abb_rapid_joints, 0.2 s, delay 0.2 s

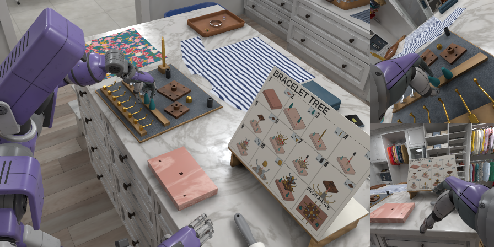R joints 19 65 9 120 -77 34 -173, 474 -220 1041, 20 74 -64, 91 11 41, 96, tips 15 -12 123, 21 106 124, 4 106 125, -13 107 122. L joints 8 63 29 116 48 -79 36, 425 480 947, 0 0 -100, -90 -43 0, 23, tips 15 -20 124, 15 -73 125, 6 -43 74, -10 -40 66. Torso joints 428. Base. Camera 388 -826 1904, 11 76 -64, 99 -15 0
T_ROB_R: MoveAbsJ [18.6,65.1,9.0,120.2,-76.7,33.8,-172.6], vmax, fine, tool0;
T_ROB_R: g_MoveTo 96.0;
T_ROB_R: Set_thumb [15.0,-12.1,123.1];
T_ROB_R: Set_index [21.1,105.7,124.2];
T_ROB_R: Set_middle [4.0,106.4,125.3];
T_ROB_R: Set_ring [-12.5,106.7,121.6];
T_ROB_L: MoveAbsJ [8.0,62.8,29.5,116.1,48.2,-78.6,35.7], vmax, fine, tool0;
T_ROB_L: g_MoveTo 23.0;
T_ROB_L: Set_thumb [14.9,-20.3,124.3];
T_ROB_L: Set_index [15.3,-73.2,125.4];
T_ROB_L: Set_middle [6.1,-43.3,74.1];
T_ROB_L: Set_ring [-10.0,-40.5,66.0];
Set_torso [427.8];
Set_base [0.0,0.0,0.0];

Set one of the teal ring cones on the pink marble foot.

T_ROB_R: Set_thumb [14.9,-12.0,123.1];
T_ROB_R: Set_index [21.1,105.6,124.3];
T_ROB_R: Set_middle [3.9,106.3,125.3];
T_ROB_R: Set_ring [-12.6,106.7,121.6];
T_ROB_L: g_MoveTo 15.1;
T_ROB_L: Set_thumb [14.9,-25.3,124.3];
T_ROB_L: Set_index [15.3,-68.2,125.4];
T_ROB_L: Set_ring [-10.0,-40.6,65.9];
Set_base [0.0,-0.1,0.0];
